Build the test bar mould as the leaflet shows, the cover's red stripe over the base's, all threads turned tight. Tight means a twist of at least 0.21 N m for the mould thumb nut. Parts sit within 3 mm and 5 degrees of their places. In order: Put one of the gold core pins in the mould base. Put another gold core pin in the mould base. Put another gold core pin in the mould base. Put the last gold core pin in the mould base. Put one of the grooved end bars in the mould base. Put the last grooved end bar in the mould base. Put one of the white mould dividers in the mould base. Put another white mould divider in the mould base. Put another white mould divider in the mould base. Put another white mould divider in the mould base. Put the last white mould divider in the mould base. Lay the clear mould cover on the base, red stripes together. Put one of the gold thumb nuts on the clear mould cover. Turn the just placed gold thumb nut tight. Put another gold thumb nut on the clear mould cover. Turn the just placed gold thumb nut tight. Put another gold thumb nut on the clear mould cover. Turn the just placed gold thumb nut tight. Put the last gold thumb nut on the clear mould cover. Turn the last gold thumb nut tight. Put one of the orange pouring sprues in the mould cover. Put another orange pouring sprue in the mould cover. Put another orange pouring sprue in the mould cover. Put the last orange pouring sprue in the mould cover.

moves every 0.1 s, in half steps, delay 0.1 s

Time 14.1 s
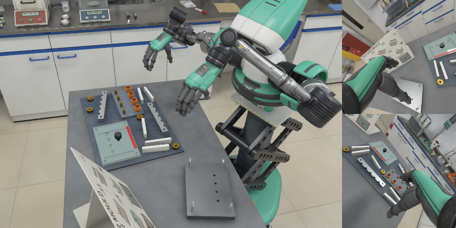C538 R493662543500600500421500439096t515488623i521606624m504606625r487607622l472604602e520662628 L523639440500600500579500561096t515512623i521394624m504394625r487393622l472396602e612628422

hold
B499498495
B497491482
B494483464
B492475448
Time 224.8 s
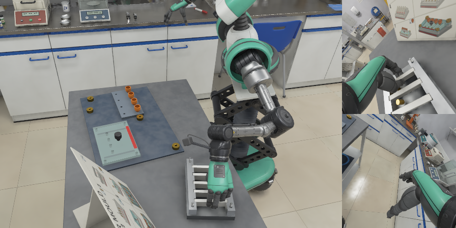C538 R512662667500600500400500502096t515488623i521606624m504606625r487607622l472604602e586662716 L538701393499600494504506600006t516464624i522443626m507444625r491459558l481464558e607680468

Lt500501500i500499500m500499500l501500500
Lt500501500i499498500m500499500l501500500
Lt500501499i499498499m500498499
Lt500502499i500497499m500497499
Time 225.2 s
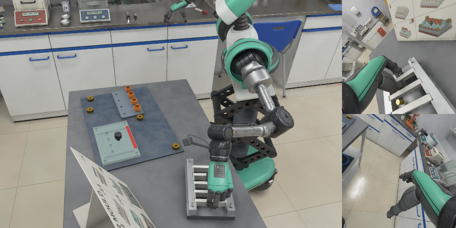C538 R512662667500600500400500502096t515488623i521606624m504606625r487607622l472604602e586662716 L538701393499600494504506600011t515467624i522441626m507442626r491459558l480464558e607680468

Lt500504500i501494500m500495500r500500502l500499500
Li501495500r500501504l499498502
Lt500501501i501498500
Lr500501503l500498501
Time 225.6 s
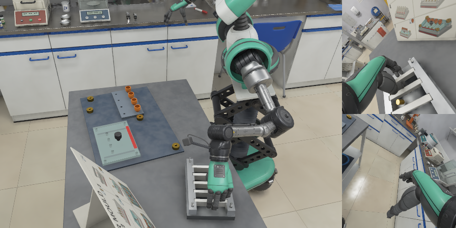C538 R512662667500600500400500502096t515488623i521606624m504606625r487607622l472604602e586662716 L538701393499600494504506600019t515470624i523436626m507437625r491460560l480463559e607680468

Ll500499500
Lr500500502l500499500
hold
L500498500t500503500i500497500m499497500r499500502
L500488500t500508500i500492500m499491500
L499474502t500512500i500488500m500488500r500499501
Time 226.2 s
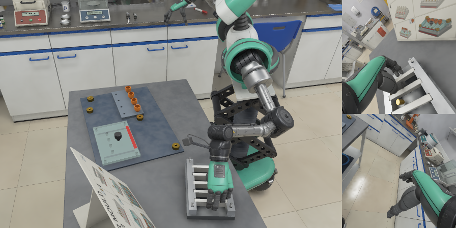C538 R512662667500600500400500502096t515488623i521606624m504606625r487607622l472604602e586662716 L538701393499600494504506600020t515471624i523436625m507436625r490461564l479461560e607680468

L492462508500502500500r500499501
L481456518502508501500
L456460536502516501500
L436468553502524501500
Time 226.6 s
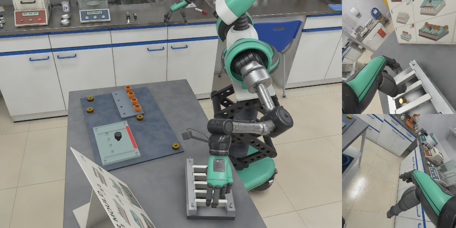C538 R512662667500600500400500502096t515488623i521606624m504606625r487607622l472604602e586662716 L535694396499600494507506600043t515482624i523424626m507424625r490460566l479461560e605678466

L421476566501530498500e485482489
L417480571503534499500e481478488
L415484572503534499500
L413484571502534501500
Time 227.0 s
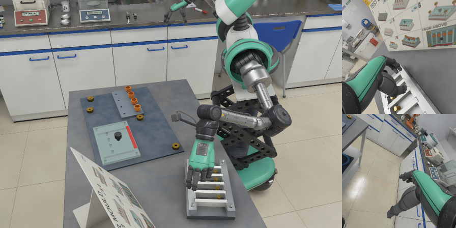C538 R512662667500600500400500502096t515488623i521606624m504606625r487607622l472604602e586662716 L520689409498600495528505596044t515483624i523424626m507424625r490460566l479461560e601675464

L413488571502534501500
L415488572503534499500
L415490572503534499500
L415492572502534501500
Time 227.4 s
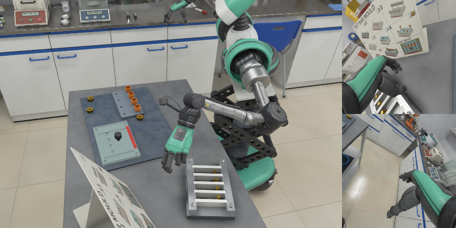C538 R512662667500600500400500502096t515488623i521606624m504606625r487607622l472604602e586662716 L503687424499600497550503587044t515483624i523424626m507424625r490460566l479461560e594669462

L413494571502534501500
L413494571502534501500
L413494571502534501500
L415496572502534501500
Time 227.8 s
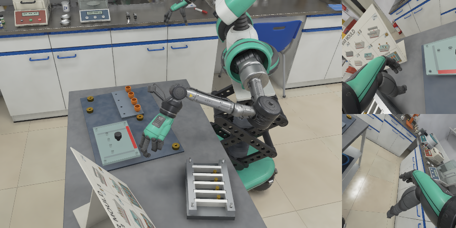C538 R512662667500600500400500502096t515488623i521606624m504606625r487607622l472604602e586662716 L485686439499600498569502572044t515483624i523424626m507424625r490460566l479461560e585659460

L414498574502536501500
L413502571503534499500
L413504571503534499500e436440512
L416506569500532500500
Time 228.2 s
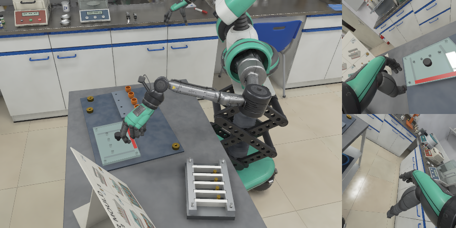C538 R513662667500600500400500502096t515488623i521606624m504606625r487607622l472604602e586662716 L468686454500600499584500554044t515483624i523424626m507424625r490460566l479461560e572645462

L428512561500528500500
L443514547501522503500
L464522528501514503500
L482528512501508503500
